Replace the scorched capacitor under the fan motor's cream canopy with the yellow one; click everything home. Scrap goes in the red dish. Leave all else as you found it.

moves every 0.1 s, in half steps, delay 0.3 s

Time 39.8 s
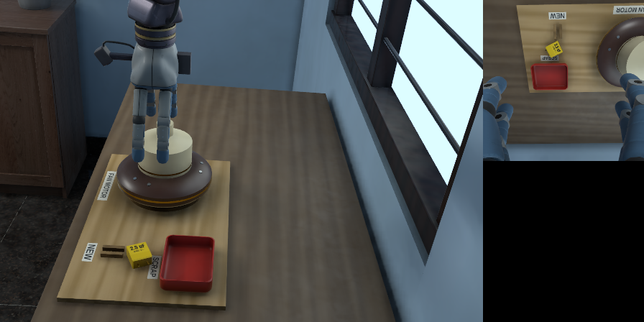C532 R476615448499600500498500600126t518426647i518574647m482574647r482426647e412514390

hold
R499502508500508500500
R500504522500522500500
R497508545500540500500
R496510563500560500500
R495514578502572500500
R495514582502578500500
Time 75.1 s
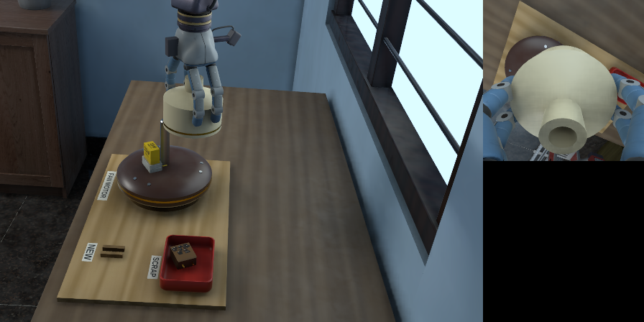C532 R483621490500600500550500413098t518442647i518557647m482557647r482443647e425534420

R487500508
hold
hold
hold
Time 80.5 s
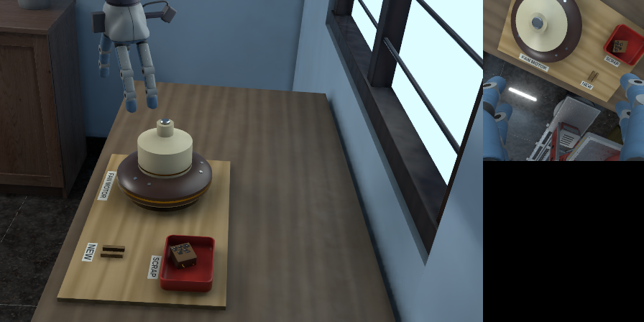C532 R459609476500600500549500413126t519426646i518574647m482574647r482426646e408517402

hold
hold
hold
hold
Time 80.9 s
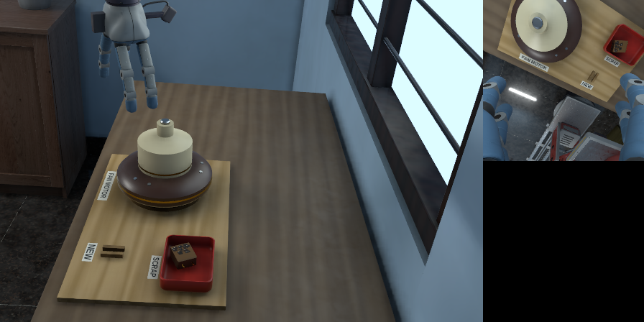C532 R459609476500600500549500413126t519426646i518574647m482574647r482426646e408517402

done
